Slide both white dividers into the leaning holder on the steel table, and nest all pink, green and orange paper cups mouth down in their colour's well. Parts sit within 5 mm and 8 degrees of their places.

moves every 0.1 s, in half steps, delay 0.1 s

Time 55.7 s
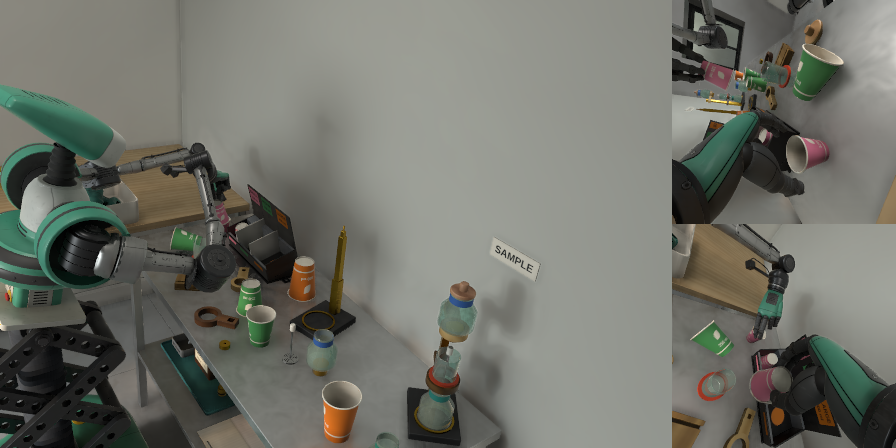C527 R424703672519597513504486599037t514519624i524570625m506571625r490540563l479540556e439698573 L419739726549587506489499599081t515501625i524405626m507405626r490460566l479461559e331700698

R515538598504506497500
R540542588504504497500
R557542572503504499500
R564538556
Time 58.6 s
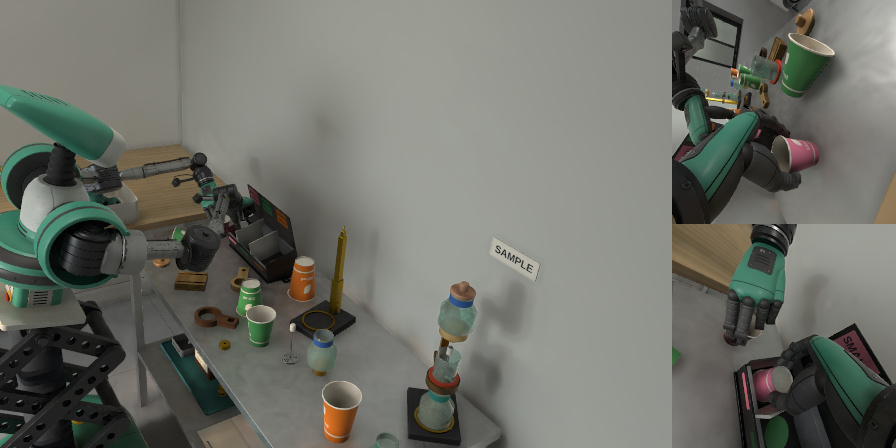C527 R443738704522596516508482598041t515517624i524572626m506573626r490540563l479540556e429697588 L420748725549587506488499599054t515489625i524421626m506421626r490460566l479461560e333703696

R490454493t500497500r500500502l500500502 Lt500502499m500503499r500500499l500500498
R492462494t500499500 Lr500500498
R495476497r500500502 Lt500498499i500501500m500503499r500500497l500500498
Rl500499501 Lt500497500i500502500m500502500
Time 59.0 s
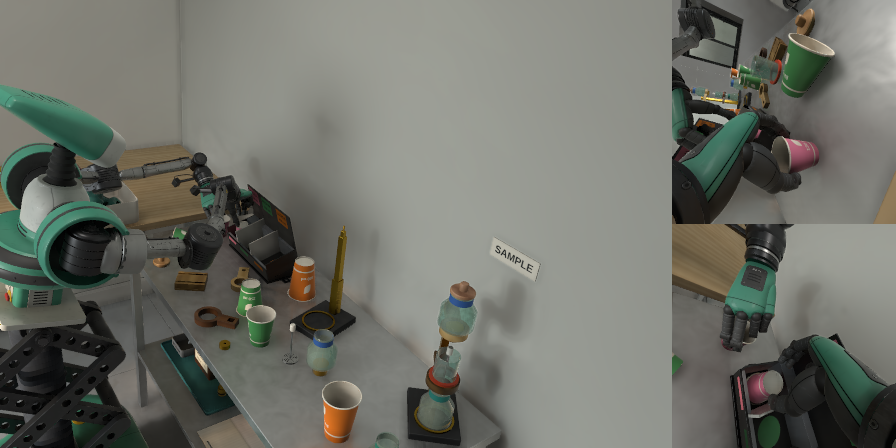C527 R441729703522596516508482598051t515513624i524579626m506579626r490540565l478540558e431694587 L420748725549587506488499599054t515491624i524421625m506422625r490460564l478461558e333703696

Rr500500501 Lt500496500m500502500l501500499
Li500502500m500503500
R498494499t500498500i500503500m500503500l501500501 L500494500
R494470495t500492500i500508500m500508500 L500468500
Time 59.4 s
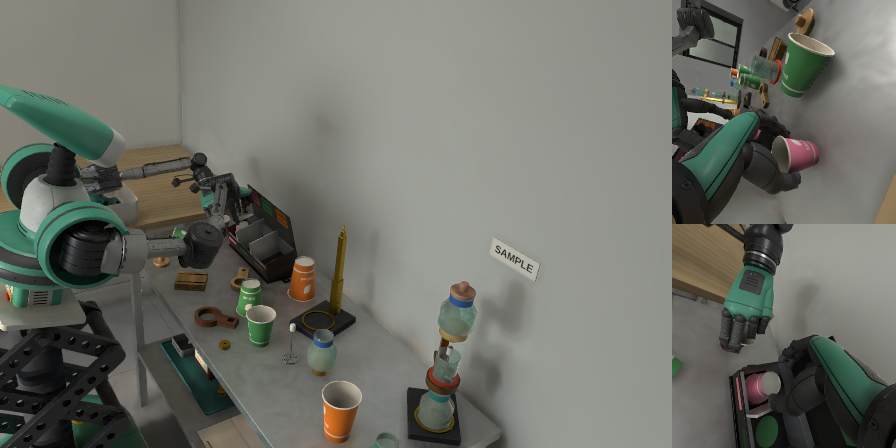C527 R441729703522596516508482598051t515514624i524579626m506579626r490540566l478539559e431694587 L420748725549587506488499599052t515489624i524423625m506422625r490460563l479461557e333703696

R490440488502500501500i500508500m500508500 L501438498498500499500
R493412478506500505500 L505410496493498496500
R503400468512500511500e531474466 L511396492487498495500
R520408461521498520500i500501500e537486450 L519388490480496494500
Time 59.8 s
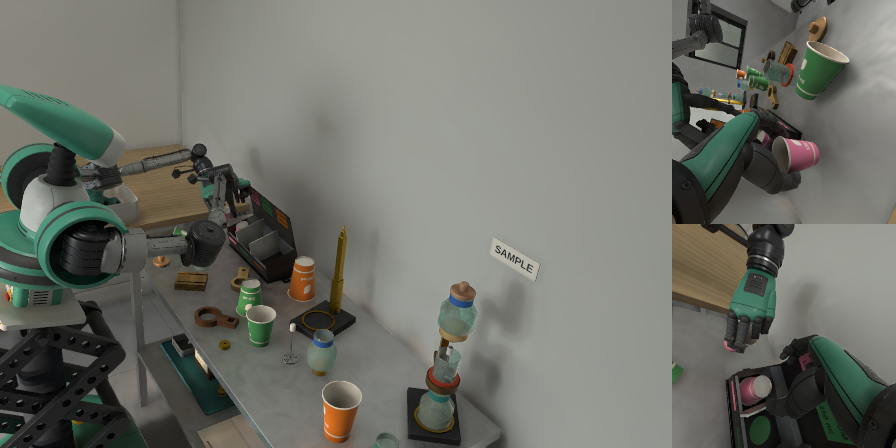C527 R439715700519596519508479597066t515506624i524587626m506587626r490540566l479539560e435690583 L421734725550587504488503599051t515489624i524424625m506423625r490460563l479461557e333698698

R533424458527496525500 L523390487475494492500
R542444459528496528500 L525392486472492490500
R543456461528498528500 L525392486470492489500
R543464464528498528500 L525392486470494489500e529460497
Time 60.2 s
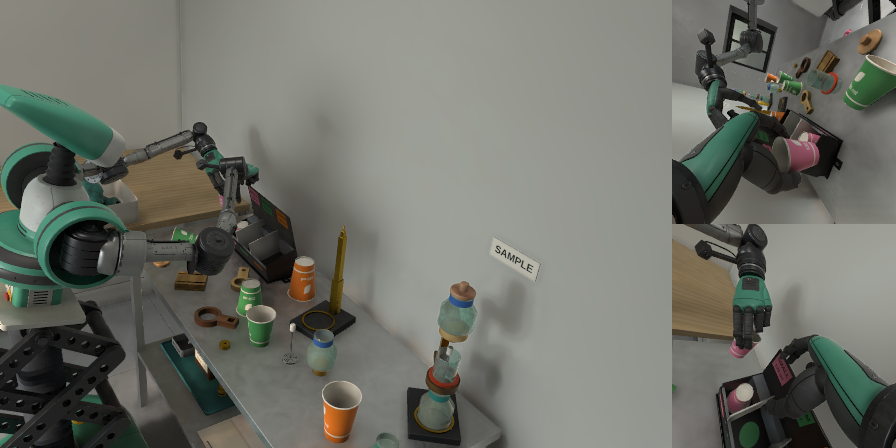C527 R446700692501593537512463592067t515506624i524588626m506588626r490540566l479539560e442693571 L426710722556583490484522596051t515489624i524424625m506423625r490460563l479461557e339691698

R543468466529498526500 L525394486470494489500e527460496
R543470466529498526500 L526396484467492490500e526466493
R543472466529498526500 L526402484465490489500e524474492
R542472468528498528500 L529412483464490488500e520482492
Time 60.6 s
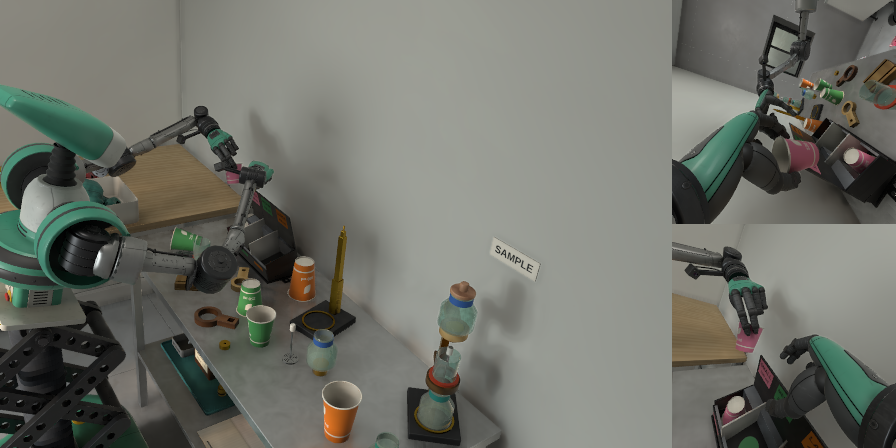C527 R454692685483581556519447583067t515506624i524588626m506588626r490540566l479539560e443700561 L432688718563574475482545587051t515489624i524424625m506423625r490460563l479461557e345683697

R542474468528498528500 L530426482464492486500
R540476467529496526500 L530442482464492486500
R542474468529496526500 L530452482464490488500
R541474469529498526500 L530464482464490488500
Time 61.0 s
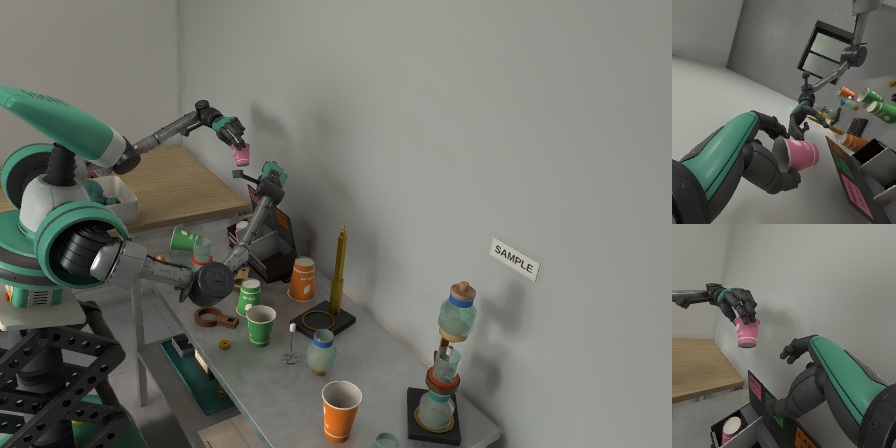C527 R462686679467563570529436571067t515506624i524588626m506588626r490540566l479539560e441707557 L439672713571559462482568571051t515489624i524424625m506423625r490460563l479461557e348684695

R539474468529498526500 L528474481464490486500
R539474468530498529500 L528484481463492485500
R541476469530498529500 L528490481462492487500
R539474473529498526500 L531496480464490488500
